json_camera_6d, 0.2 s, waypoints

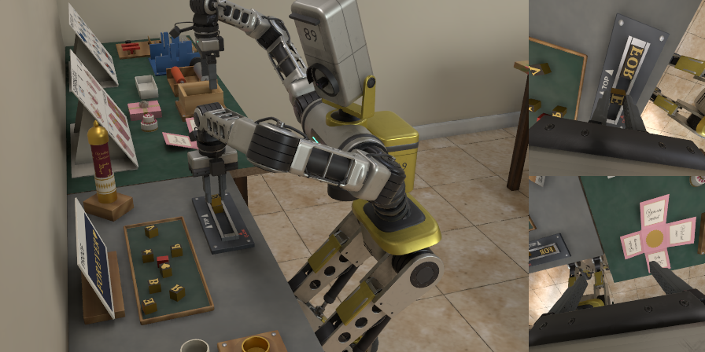R -156 -277 1730, 2 89 46, -26 -44 86, 110. L -121 49 1509, 2 89 46, 94 -18 30, 24. Base. Camera 823, -2 -89 -46
{"right": {"position": [-0.156, -0.277, 1.730], "rotation": [-0.966, 0.137, -0.220, -0.259, -0.445, 0.858], "gripper": 0.110}, "left": {"position": [-0.121, 0.049, 1.509], "rotation": [-0.354, -0.424, 0.834, 0.935, -0.182, 0.305], "gripper": 0.024}, "base": [0.000, 0.000, 0.000]}

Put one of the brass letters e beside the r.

{"right": {"position": [-0.156, -0.277, 1.730], "rotation": [-0.966, 0.137, -0.220, -0.259, -0.444, 0.858], "gripper": 0.110}, "left": {"position": [-0.114, 0.061, 1.532], "rotation": [-0.280, -0.444, 0.851, 0.960, -0.147, 0.239], "gripper": 0.000}, "base": [0.000, 0.000, 0.000]}
